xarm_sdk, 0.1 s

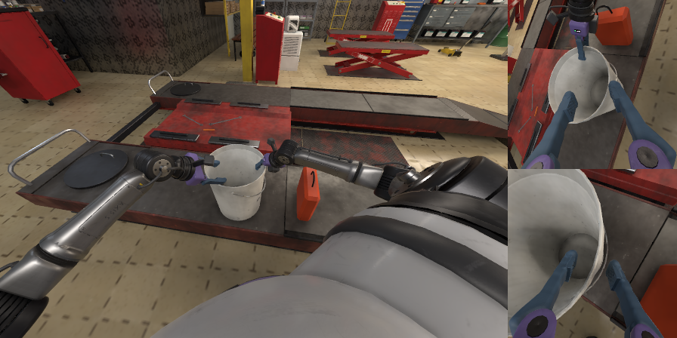R 524 -404 297, 57 2 -82, -44 -84 -32, 48. L 495 -173 436, 11 -73 -68, -92 18 -34, 52. Camera 106 -47 860, 56 -40 -72, -58 -81 0
right.set_servo_cartesian([523.7, -403.7, 297.1, -158.9, -27.9, -37.9])
right.set_gripper_position(410)
left.set_servo_cartesian([494.7, -172.5, 435.8, -153.1, -40.7, -119.3])
left.set_gripper_position(445)

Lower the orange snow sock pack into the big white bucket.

right.set_servo_cartesian([505.9, -406.5, 321.2, -160.0, -27.5, -37.8])
left.set_servo_cartesian([494.5, -172.4, 436.1, -153.0, -40.7, -119.3])
